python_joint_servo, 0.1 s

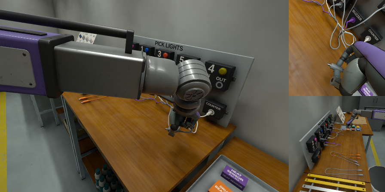R joints 39 85 120 27 -74 -61, 582 -318 74, -17 2 -99, 93 33 -15, 0, tips 17 37 105, 19 57 102, 7 33 70, -7 29 63, -17 31 56. Torso joints 693. Base. Camera 257 -513 390, 61 64 -46, 74 -67 6
arm.servo_j([0.674, 1.479, 0.120, 0.469, -1.289, -1.070])
arm.gripper.move(0.000)
arm.move_thumb(0.017, 0.037, 0.105)
arm.move_index(0.019, 0.057, 0.102)
arm.move_middle(0.007, 0.033, 0.070)
arm.move_ring(-0.007, 0.029, 0.063)
arm.move_little(-0.017, 0.031, 0.056)
torso.move(0.693)
base.move(0.000, 0.000, 0.000)

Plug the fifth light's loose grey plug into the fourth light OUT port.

arm.servo_j([0.649, 1.495, 0.115, 0.422, -1.178, -0.761])
arm.move_thumb(0.022, 0.063, 0.083)
arm.move_index(0.025, 0.036, 0.084)
arm.move_middle(0.007, 0.033, 0.069)
arm.move_ring(-0.008, 0.029, 0.062)
arm.move_little(-0.016, 0.031, 0.057)
